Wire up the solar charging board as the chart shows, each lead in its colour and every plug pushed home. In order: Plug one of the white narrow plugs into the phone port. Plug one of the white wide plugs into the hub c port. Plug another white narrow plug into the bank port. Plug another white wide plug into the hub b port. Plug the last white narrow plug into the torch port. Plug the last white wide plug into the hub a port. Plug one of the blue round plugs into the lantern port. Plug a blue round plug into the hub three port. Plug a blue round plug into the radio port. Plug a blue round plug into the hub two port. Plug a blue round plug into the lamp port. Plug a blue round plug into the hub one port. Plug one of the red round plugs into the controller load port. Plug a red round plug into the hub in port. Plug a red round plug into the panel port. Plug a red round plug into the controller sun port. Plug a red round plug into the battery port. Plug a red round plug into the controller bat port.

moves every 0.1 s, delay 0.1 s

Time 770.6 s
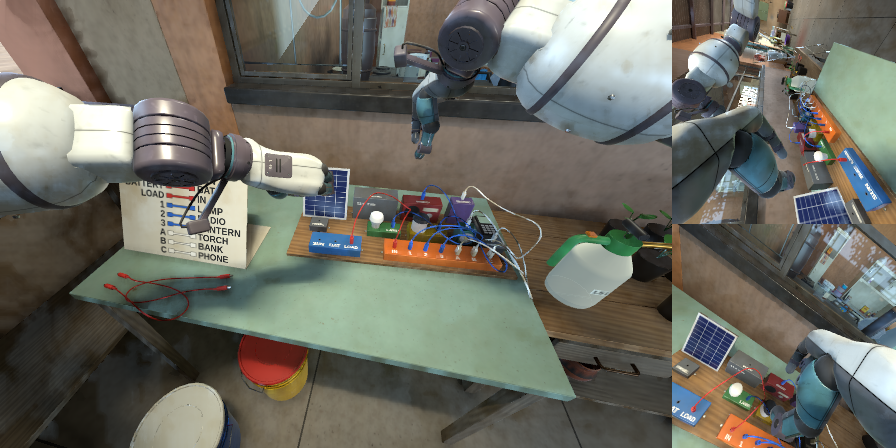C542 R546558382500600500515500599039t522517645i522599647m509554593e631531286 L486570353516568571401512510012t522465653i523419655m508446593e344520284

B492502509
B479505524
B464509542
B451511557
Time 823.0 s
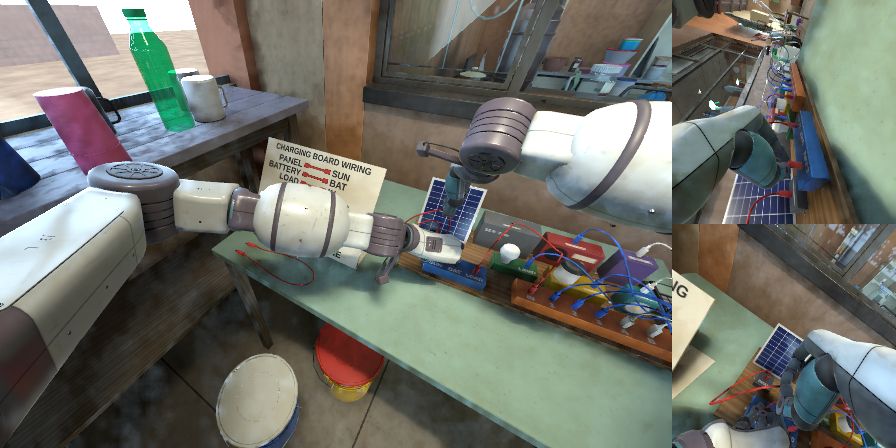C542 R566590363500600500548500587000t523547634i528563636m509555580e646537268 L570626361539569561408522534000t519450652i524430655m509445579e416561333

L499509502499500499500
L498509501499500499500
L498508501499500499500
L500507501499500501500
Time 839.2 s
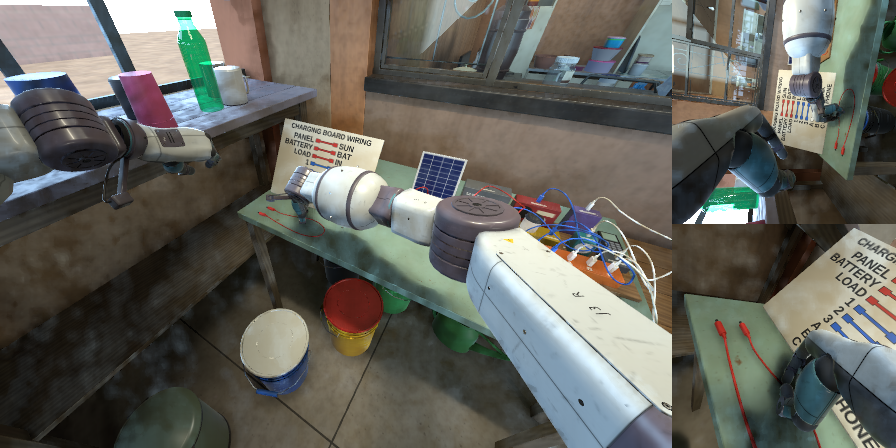C542 R468646424499600503492497600000t524547633i528565635m509554593e552569317 L417570381470569566415512448011t522464653i524420655m509446593e328535255

R501499501t500504500i500497500
R501496500t500505500i500497500
R501493500t501502498i501498499m500500499
R500488501t501505497i501495497m500500496
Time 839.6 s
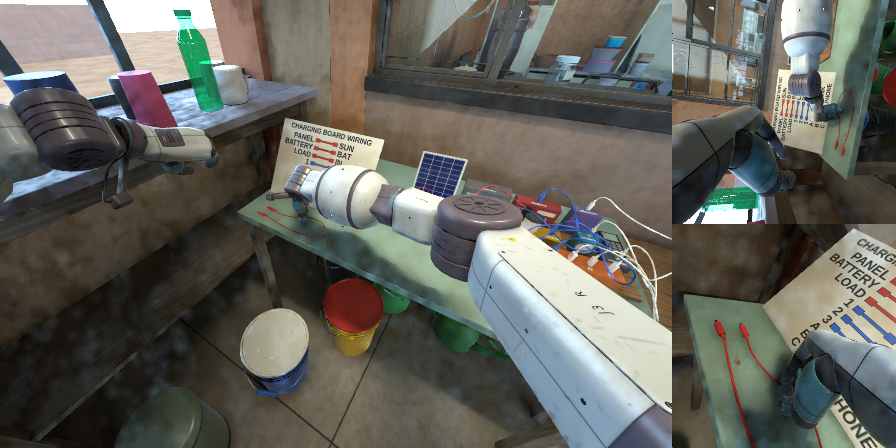C542 R468645424499600503492497600000t523549635i528565636m509554593e553569317 L417570381470569566415512448011t522464653i524420655m509446593e328535254

R500484500
R500480500m500500496e505487503
R500479500m500500496e505486503
R500485500m500500496
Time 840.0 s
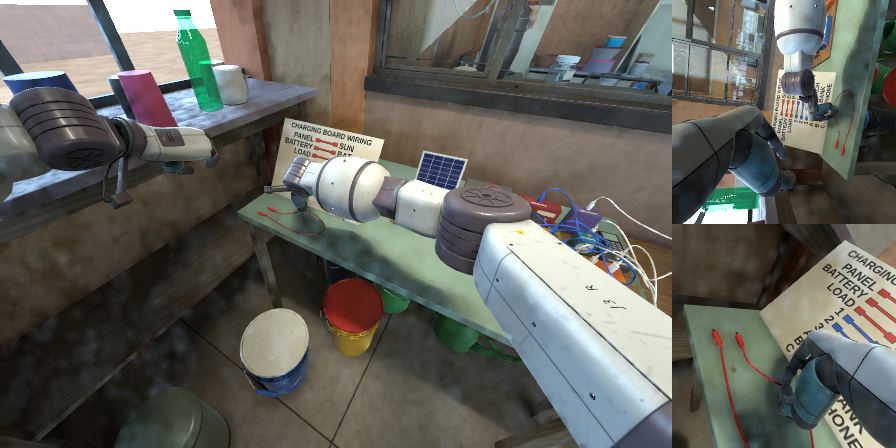C542 R468638424500600503492497600000t524548634i528564636m509555588e554565318 L417570381470569566415512448011t522464653i524420655m509446593e328535254

Rm500500496
Rm500500496
Rm500500496
Rm500500496
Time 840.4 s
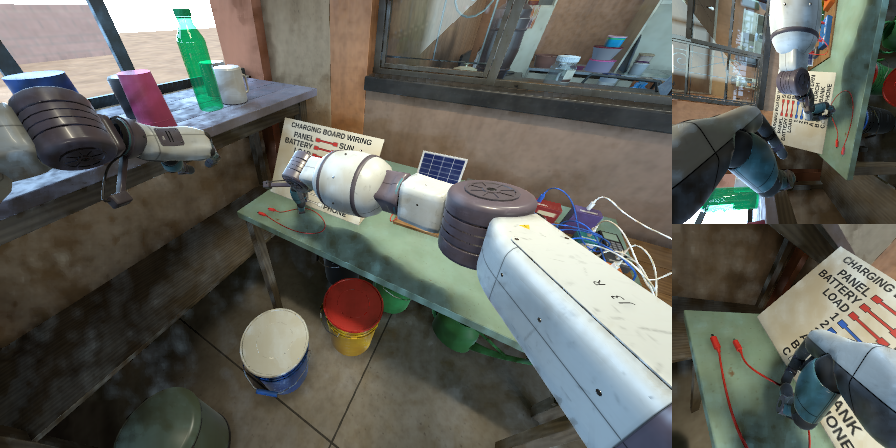C542 R468635424499600503492497600000t524548634i528564636m509555583e555563318 L417569381470569566415512448011t522464653i524420655m509446593e328535254

Rm500501497
hold
R500492500
R500479500
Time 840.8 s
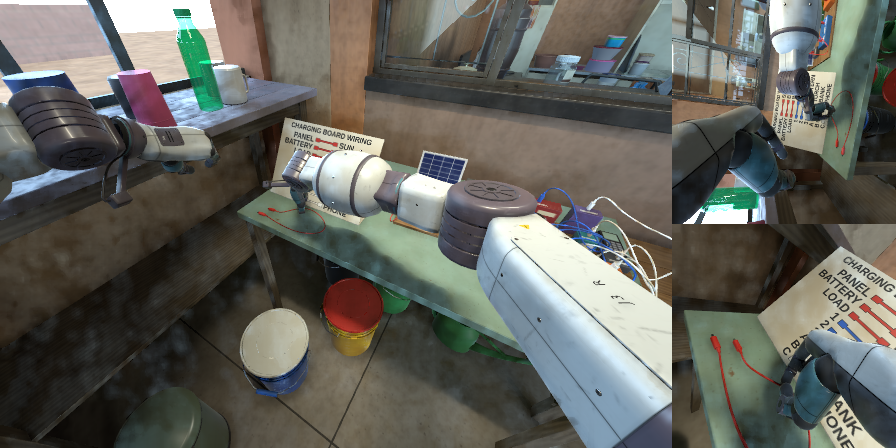C542 R468635424500600503492497600000t524548634i528564636m509556580e555563318 L417570381470569566415512448011t522464653i524420655m509446593e328535254

R500463501
R500453500e507474503
R500447500500500500500e507470503
R501444500501501500500e508469502
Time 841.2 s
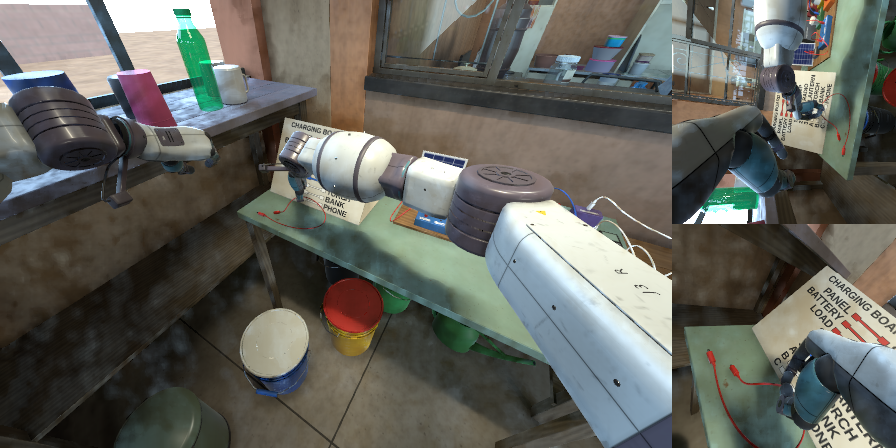C542 R468620424499600503492496600000t524548634i528564636m509556580e557557319 L417570381470569566415512448011t522464653i524420655m509446593e328535254

R501443499502501500500e507470502
R502442500502502500500e506469501
R504443500502503500500e506470500
R506443499503503500500e505471501
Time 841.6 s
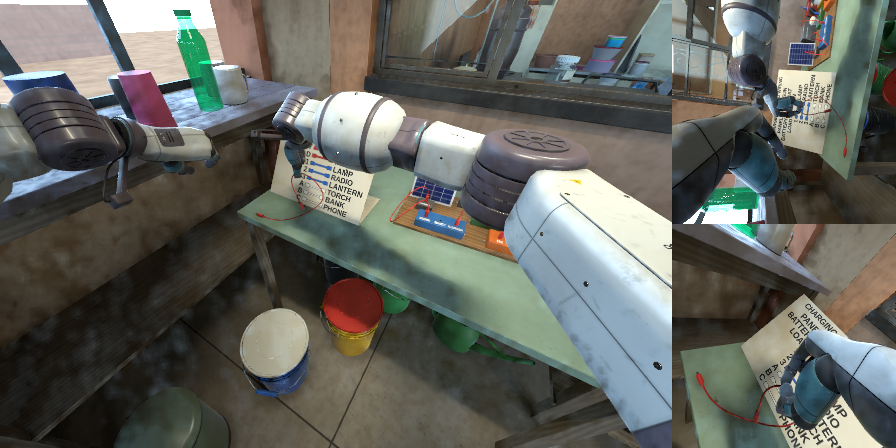C542 R468596424499600506494494600000t524548634i528564636m509556580e560544320 L417570381470569566415512448011t522464653i524420655m509446593e328535254

R508442500503503499500e507470498
R510443500503503499500e506469498
R511445499503503500500e508470497
R511444499503502500500
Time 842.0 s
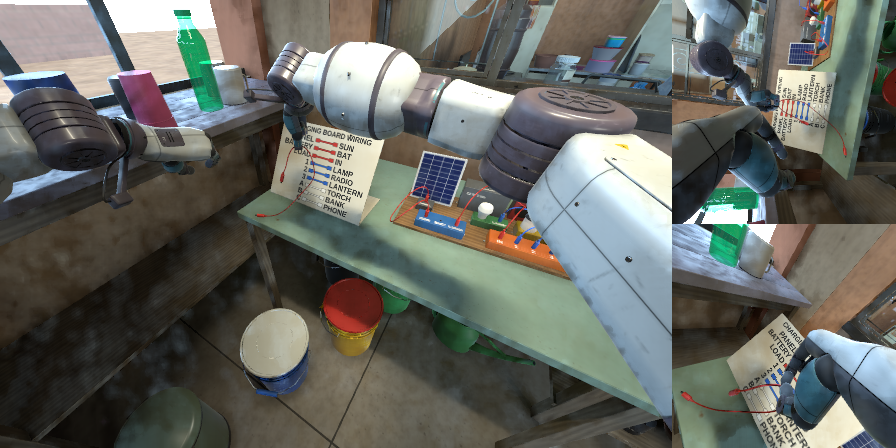C542 R473571424500599512499488599000t524548634i528564636m509556580e564529319 L417570381470569566415512448011t522464653i524420655m509446593e328535254

R513443500503502500500
R514445500503503499500
R515445500503503500500e506471494
R514445500503503500500e505469493
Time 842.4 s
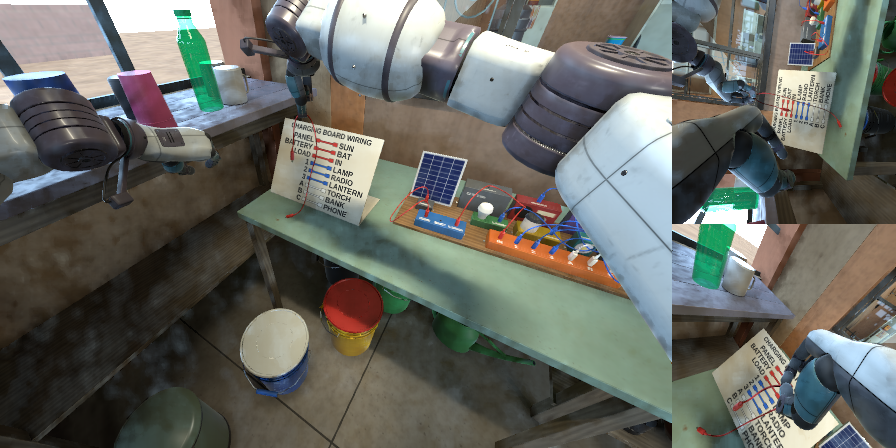C542 R477551424501599516502484599000t524548634i528564636m509556580e566521318 L417570381470569566415512448011t522464653i524420655m509446593e328535254

R515444499503503500500e504470493
R515444499503503499500e501471493
R516444500503503499500e500474493
R515445500503503500500e500474492
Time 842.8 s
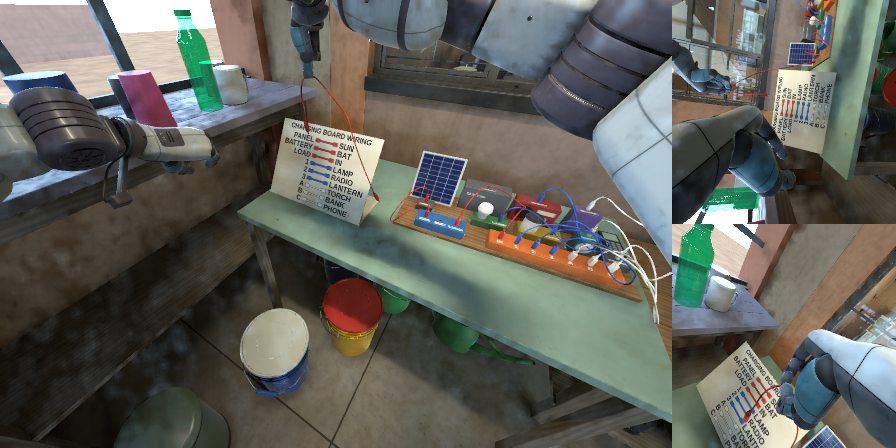C542 R484528424502598520505480598000t524548634i528564636m509556580e568509315 L417570381470569566415512448011t522464653i524420655m509446593e328535254

R514445500503503500500e499474491
R515445500503503499500e496473491
R515445499503503499500e496474490
R515445499503502500500e495473490
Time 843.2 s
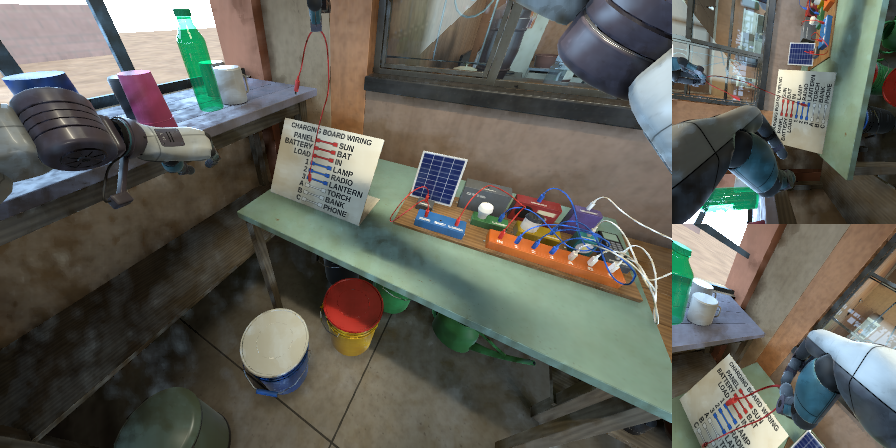C542 R490502424503597524510476596000t524548634i528564636m509556580e567496311 L417570381470569566415512448011t522464653i524420655m509446593e328535254

R514448499503502500500e494475490
R513453500503502500500e492479492
R511458500503503499500e491482492
R509464500503502499500e492483493
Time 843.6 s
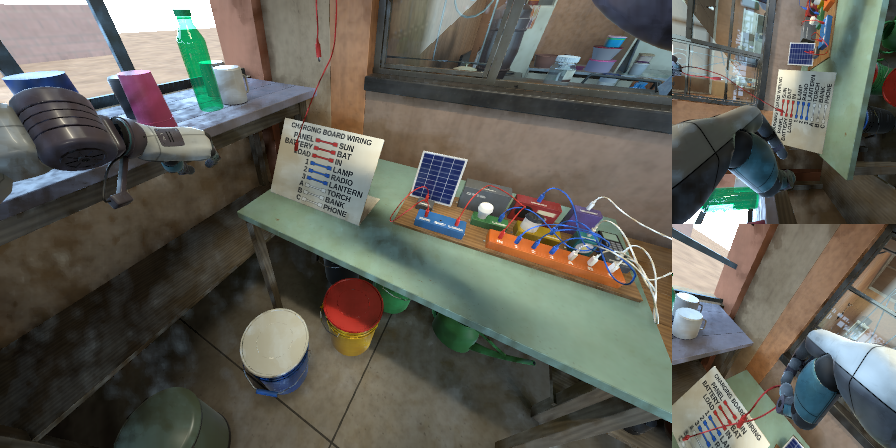C542 R495484423503596527512472595000t524548634i528564636m509556580e565488308 L417570381470569566415512448011t522464653i524420655m509446593e328535254

R506475500e494487494
R503488500501501500500
R501498501
hold
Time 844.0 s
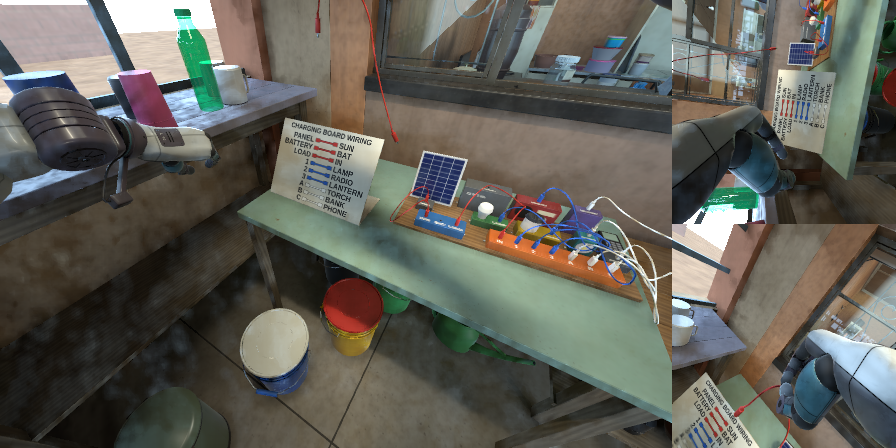C542 R498476423505596529514471595000t524548634i528564636m509556580e562483306 L417570381470569566415512448011t522464653i524420655m509446593e328535255

hold
hold
hold
hold
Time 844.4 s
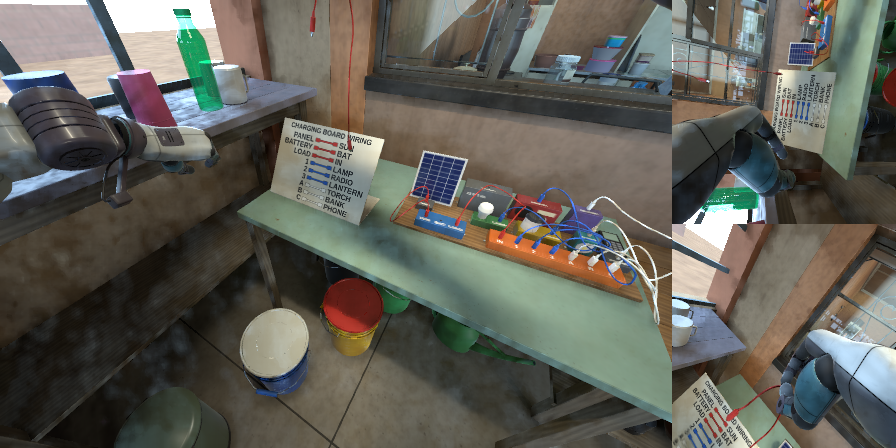C542 R497476423505596529514470594000t524548634i528564636m509556580e562483306 L417570381470569566415512448011t522464653i524420655m509446593e328535254

hold
hold
hold
hold
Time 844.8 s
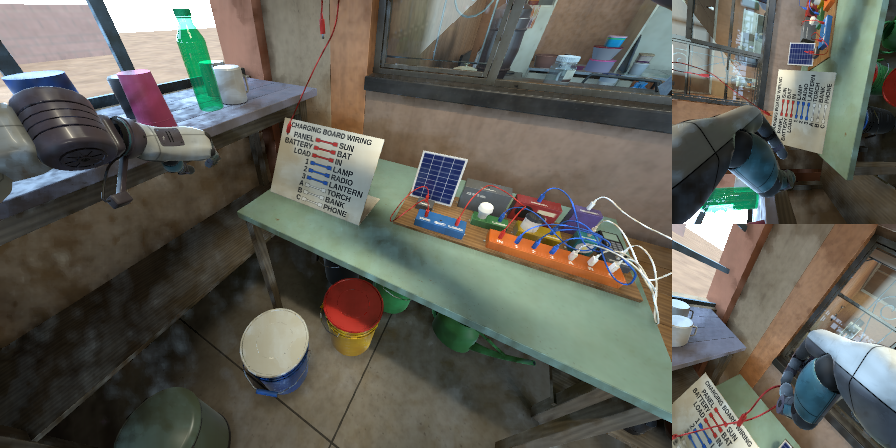C542 R497476423505595529514470594000t524548634i528564636m509556580e562483306 L417570381470569566415512448011t522464653i524420655m509446593e328535254

hold
hold
hold
hold
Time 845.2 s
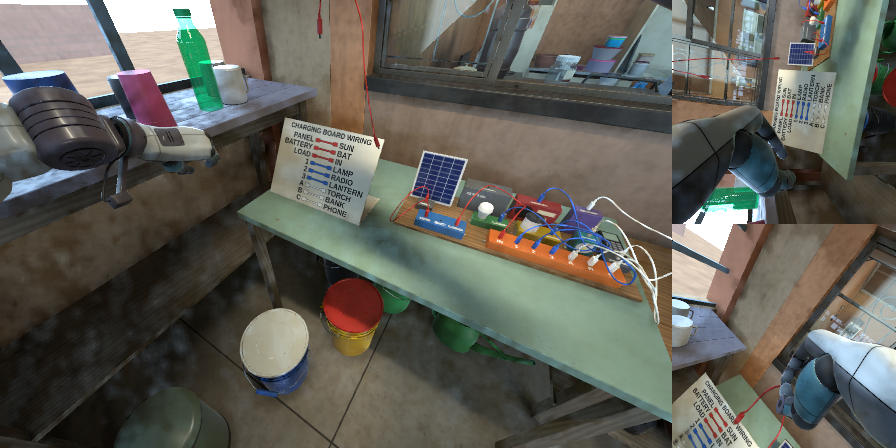C542 R497476423505595529514470594000t524548634i528564636m509556580e562483306 L417570381470569566415512448011t522464653i524420655m509446593e328535254

hold
hold
hold
hold
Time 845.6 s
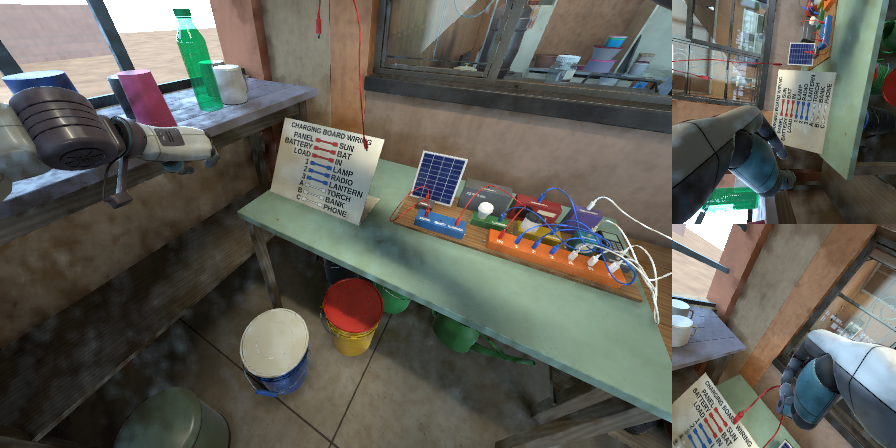C542 R497476423505595529514470594000t524548634i528564636m509556580e562483306 L417570381470569566415512448011t522464653i524420655m509446593e328535254

hold
hold
hold
hold
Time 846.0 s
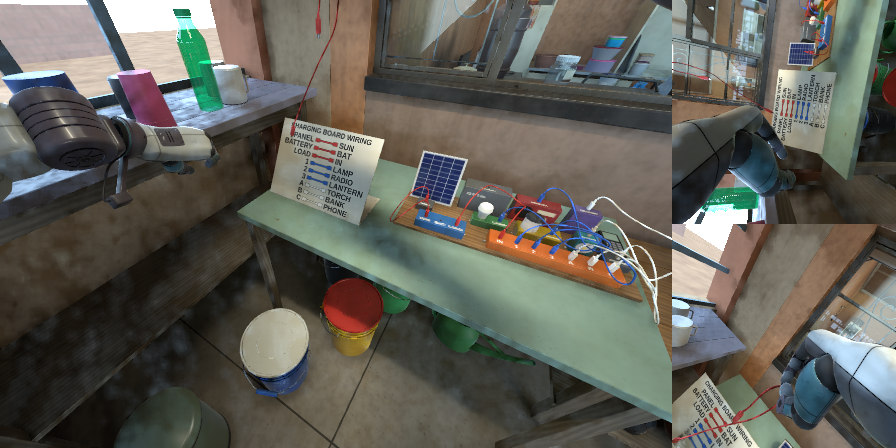C542 R497476423505595529514470594000t524548634i528564636m509556580e562483306 L417570381470569566415512448011t522464653i524420655m509446593e328535254

hold
hold
hold
hold
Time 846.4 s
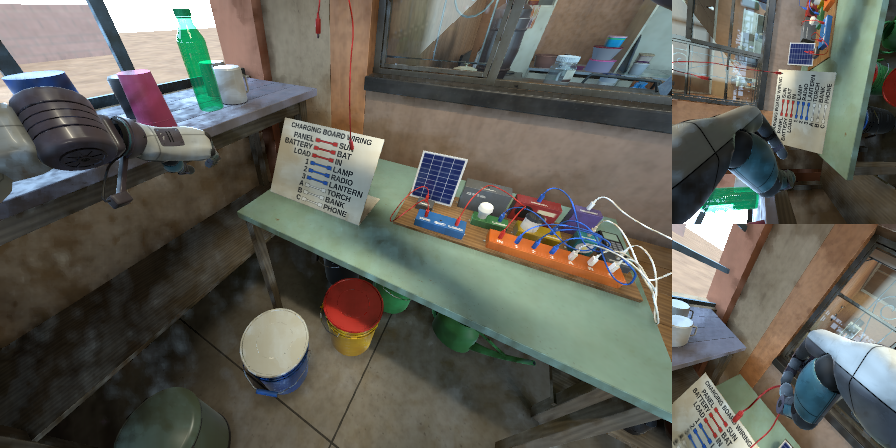C542 R497476423505595529514470594000t524548634i528564636m509556580e562483306 L417570381470569566415512448011t522464653i524420655m509446593e328535254

hold
hold
hold
hold
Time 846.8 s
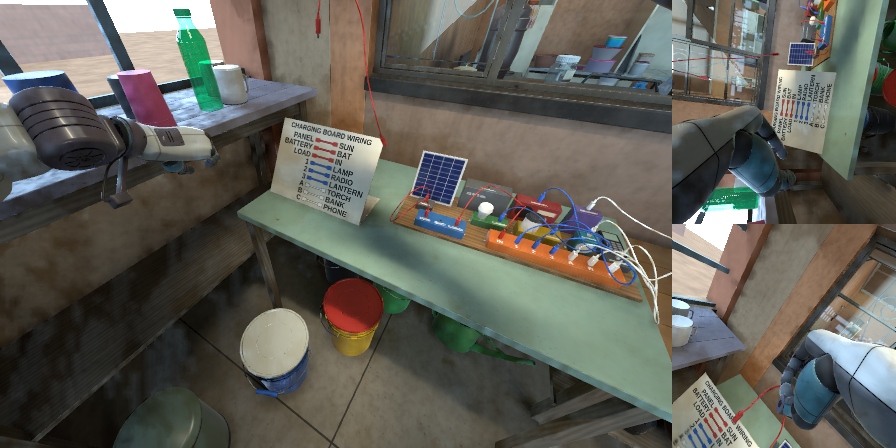C542 R497476423505595529514470594000t524548634i528564636m509556580e562483306 L417570381470569566415512448011t522464653i524420655m509446593e328535254

L513500495500503500500t500499500i500501500
L526500489500507500500t500497499i500502499
L539500484500510500500t500493499i500506499m500500497
L544499482500512500500t499500500i499500500m499500500
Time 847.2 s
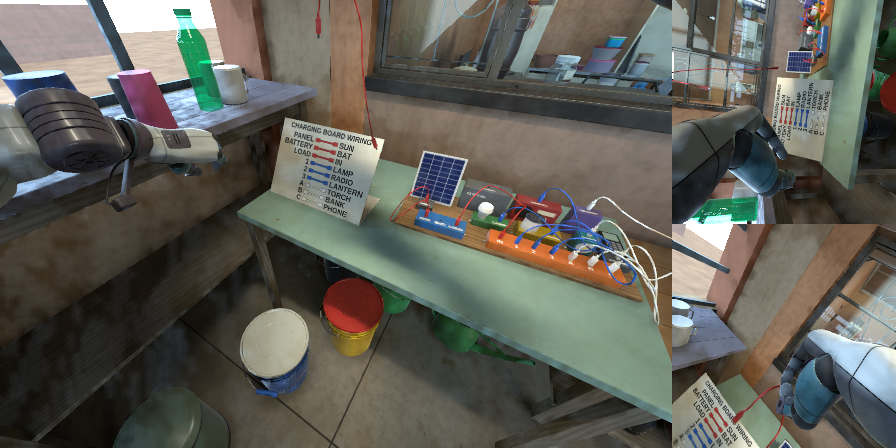C542 R497476423505596529514470594000t524548634i528564636m509556580e562483306 L424570378474569568412512454008t522462653i524421654m509446593e328534256

L549500480500513500500t500502501i500499501
L550500480500514500500m500500502
R500500500 L550500479500515499500t500502500e509491518
L551500479500515499500e509488520
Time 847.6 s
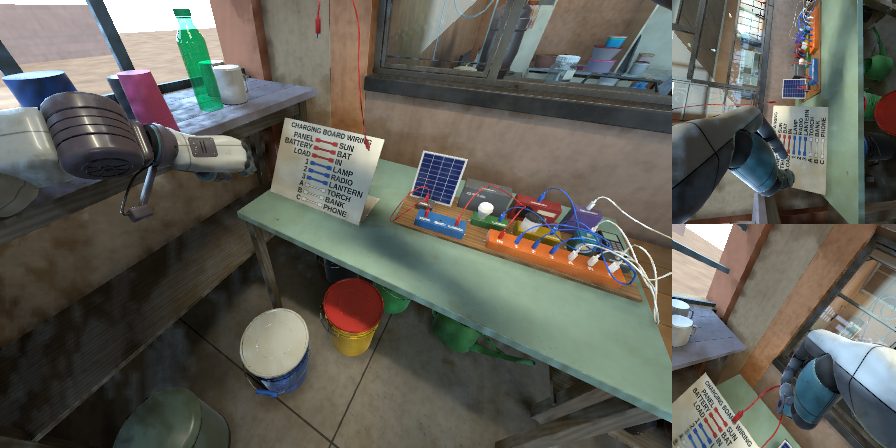C542 R497476423505596529514470594000t524548634i528564636m509556580e562483306 L447570369489569572404512473009t521463653i524421655m509446593e331532263

L550500480500514500500
L550500480500514500500
L548500481500514499500
L544500483500513499500
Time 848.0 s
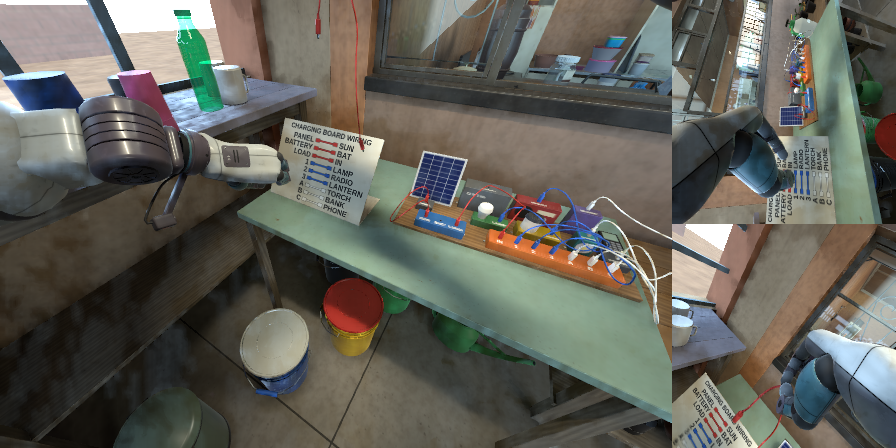C542 R498476423505596529514470594000t524548634i528564636m509556580e562483306 L467569361503568573401512492010t521463653i524421655m509446593e336528274

L538501485500511500500
L533500487500510500500e513489520
L528500489500508499500
L522499491500506499500
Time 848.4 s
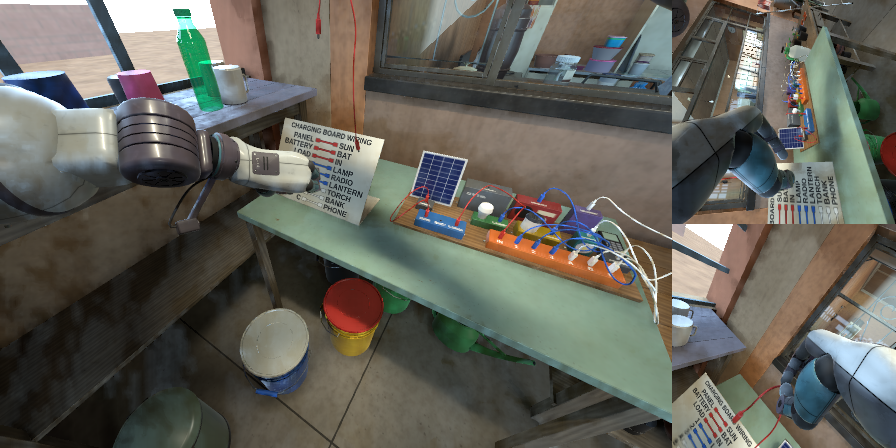C542 R498476423505596529514470594000t524548634i528564636m509556580e562483306 L481570356512568572401512505010t521463653i524421655m509446593e341526280

L513500494499504500500
hold
hold
hold
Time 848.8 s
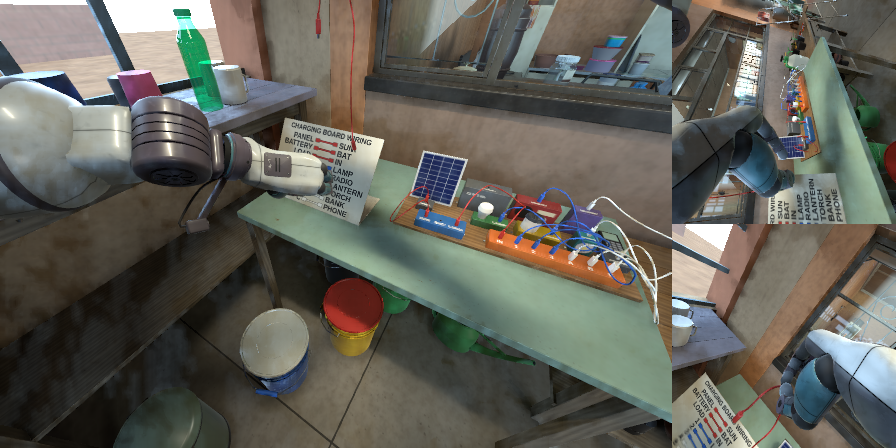C542 R498476423505595529514470594000t524548634i528564636m509556580e562483306 L486570353515569571401512509010t521463653i524421655m509446593e344524284

hold
B501500499
B508501492
B520504479
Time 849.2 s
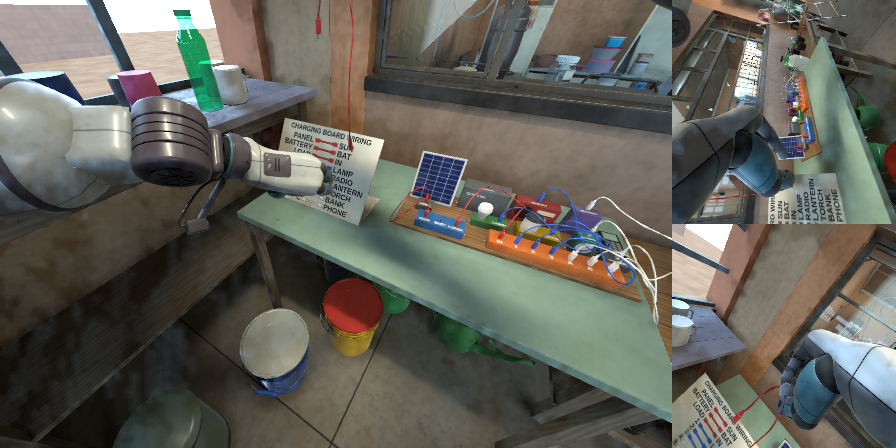C542 R498476423505595529514470594000t524548634i528564636m509556580e562483306 L486569354515569571401512509010t521463653i524421655m509446593e344524284

L501502503500500500500 B535506463
B548508450
B558508441
B563509436
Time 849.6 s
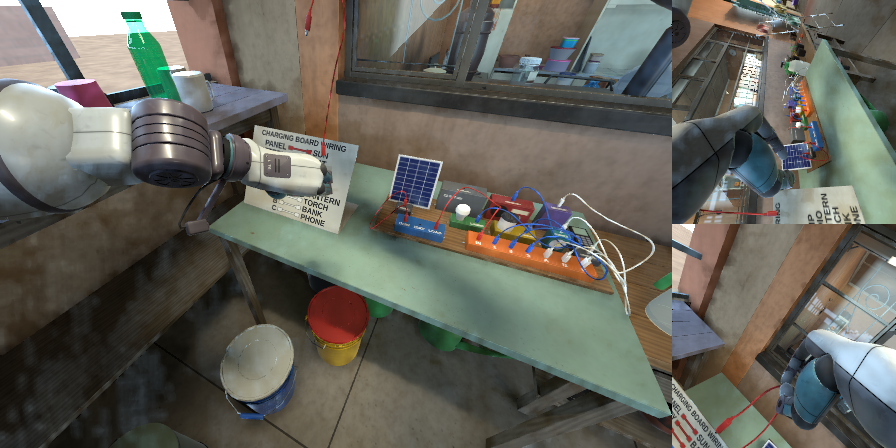C542 R497475423505595530514470594000t524548634i528564636m509556580e560483305 L486569354516568571401513510010t521463653i524421655m509446593e342524279

B563508435
B558508439
B550507448
B538506460
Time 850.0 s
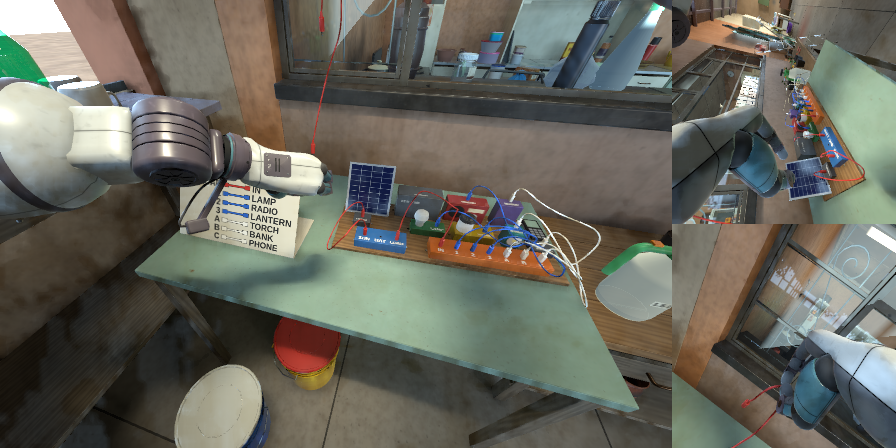C542 R498476424504596529514471595000t524548634i528564636m509556580e562483305 L486570353515569571401512509010t521463653i524421655m509446593e343524283

B524504474
B510502489
hold
hold
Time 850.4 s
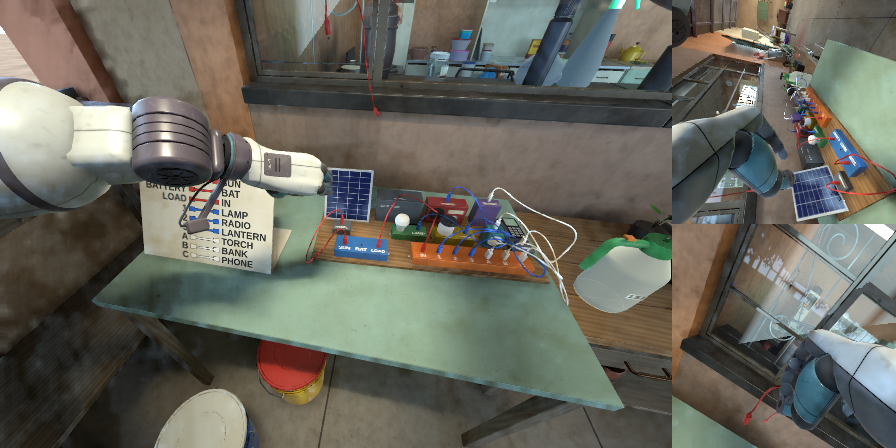C542 R498477424504596529514471595000t524548634i528564636m509556580e562483304 L486570353515569571401512509010t521463653i524421655m509446593e343524283

hold
hold
hold
hold
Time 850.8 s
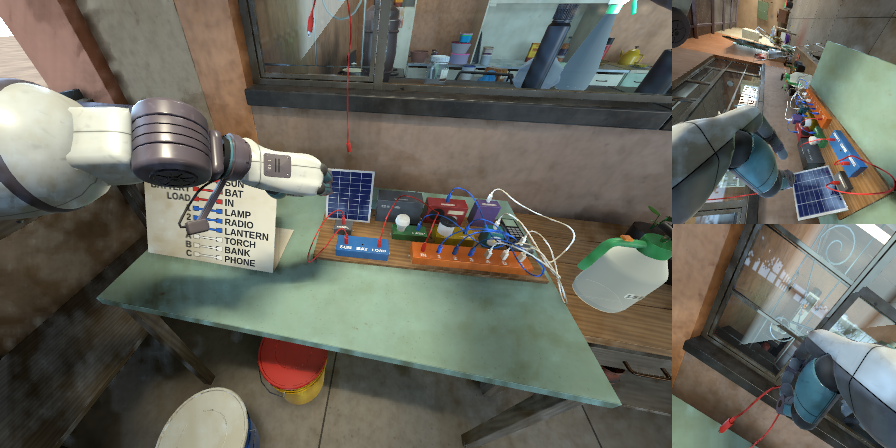C542 R497476423505595529514470594000t524548634i528564636m509556580e562483306 L486570354515568571401512509010t521463653i524421655m509446593e344524284

hold
hold
hold
hold
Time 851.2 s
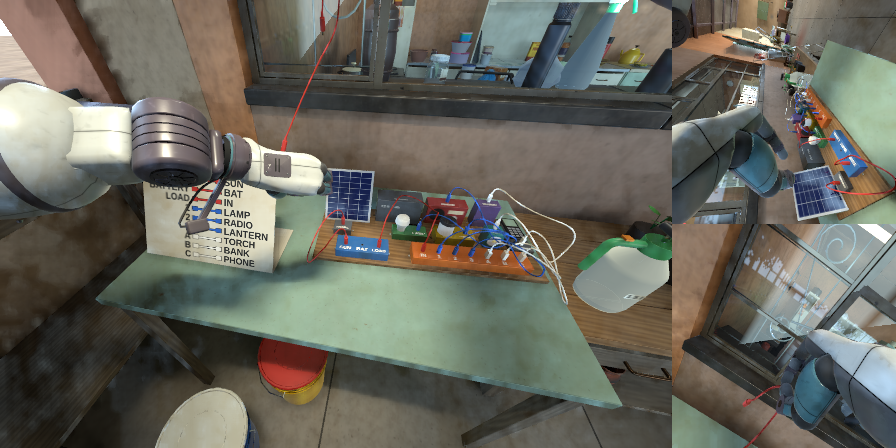C542 R497476423505595529514470594000t524548634i528564636m509556580e562483306 L486570354515568571401512510010t521463653i524421655m509446593e344524285

hold
R507501499 Lt500501500i499499500
R514500494
R522499491 Li500499500
